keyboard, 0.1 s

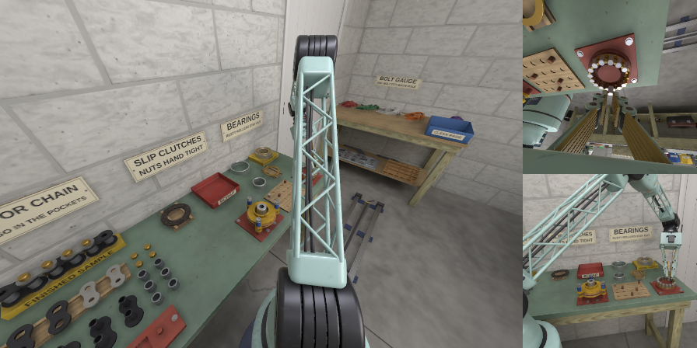R 298 568 835, 28 77 -58, 89 2 45, 13. Base. Camera 670, 0 61 79, 100 0 0

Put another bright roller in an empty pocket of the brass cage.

> d5 w8 x4
